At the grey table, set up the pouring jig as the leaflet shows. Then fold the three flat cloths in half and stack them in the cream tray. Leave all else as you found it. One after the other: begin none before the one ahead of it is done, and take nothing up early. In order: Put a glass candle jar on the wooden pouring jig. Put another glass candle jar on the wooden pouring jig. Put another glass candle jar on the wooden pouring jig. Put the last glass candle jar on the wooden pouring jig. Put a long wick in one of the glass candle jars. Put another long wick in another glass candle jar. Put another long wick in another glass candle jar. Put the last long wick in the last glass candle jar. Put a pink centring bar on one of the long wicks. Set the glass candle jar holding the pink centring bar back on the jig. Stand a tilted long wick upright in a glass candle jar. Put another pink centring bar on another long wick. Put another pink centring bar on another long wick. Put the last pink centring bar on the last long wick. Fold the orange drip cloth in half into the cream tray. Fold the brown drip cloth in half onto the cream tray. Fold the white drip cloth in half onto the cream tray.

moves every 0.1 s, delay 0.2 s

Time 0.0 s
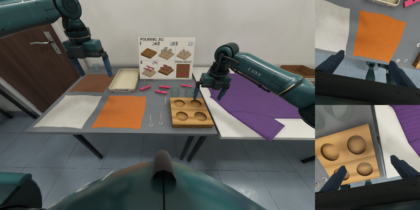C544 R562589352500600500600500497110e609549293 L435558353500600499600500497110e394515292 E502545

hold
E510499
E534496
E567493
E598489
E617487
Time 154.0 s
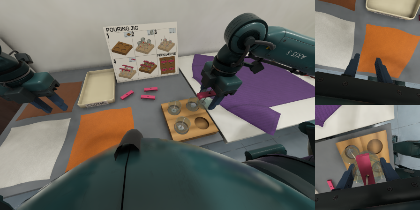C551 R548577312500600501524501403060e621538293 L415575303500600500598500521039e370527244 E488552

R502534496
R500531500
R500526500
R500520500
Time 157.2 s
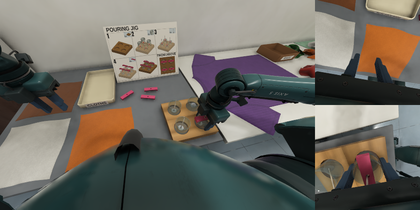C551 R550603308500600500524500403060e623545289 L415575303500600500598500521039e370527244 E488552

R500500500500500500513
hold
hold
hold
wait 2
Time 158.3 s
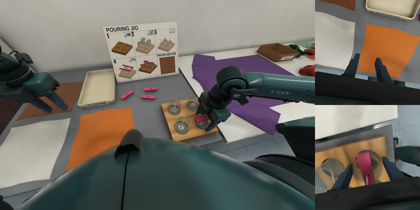C551 R550600308500600501524501403073e623544289 L415575303500600500598500521039e370527244 E488552

R499483500500499500495
R499485500499500500500
R499488500
R499491500500500500495
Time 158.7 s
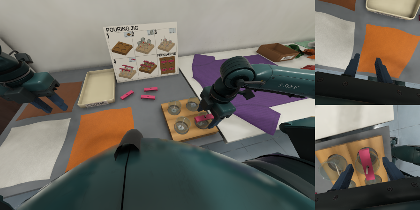C551 R549593308500600500525500403068e623543290 L415575303500600500598500521039e370527244 E488552

R498494501
R498497501500500500495
hold
R500500500500500500495
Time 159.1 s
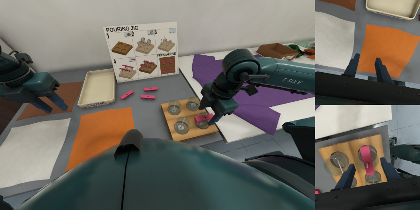C551 R549590308500600500525500403058e622542291 L415575303500600500598500521039e370527244 E488552

hold
R500500500500500500495
hold
R500500500500500500495
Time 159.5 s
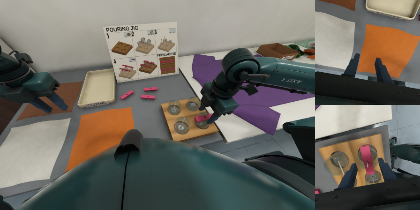C551 R549590308500600500525500403048e622542291 L415575303500600500598500521039e370527244 E488552

hold
R500500500500500500495
hold
R500500500500500500495
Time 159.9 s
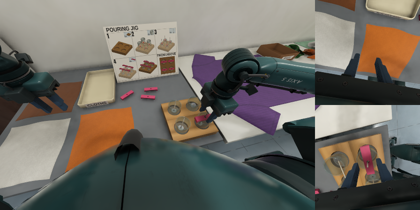C551 R549590308500600500525500403038e622542291 L415575303500600500598500521039e370527244 E488552

hold
R500500500500500500495
hold
R500500500500500500495
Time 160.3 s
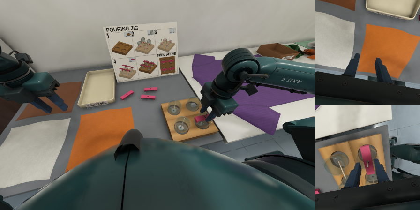C551 R549590308500600500525500403028e622542291 L415575303500600500598500521039e370527244 E488552

hold
R500500500500500500497
hold
hold
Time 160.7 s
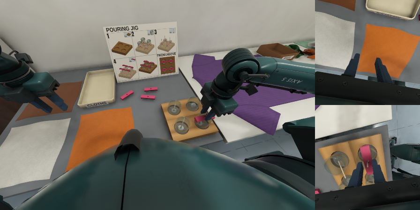C551 R549590308500600500525500403020e622542291 L415575303500600500598500521039e370527244 E488552

R500500500500500500497
hold
R500500500500500500497
hold
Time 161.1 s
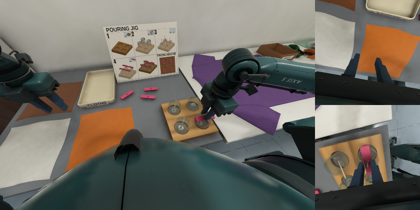C551 R549590308500600500525500403017e622542291 L415575303500600500598500521039e370527244 E488552

R500500500500500500497
hold
R500500500500500500497
hold
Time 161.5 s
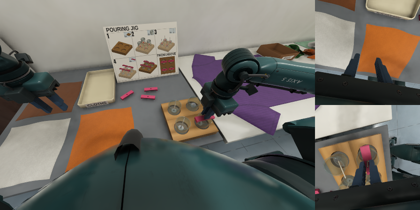C551 R549590308500600500525500403011e622542291 L415575303500600500598500521039e370527244 E488552

R500500500500500500497
hold
hold
hold
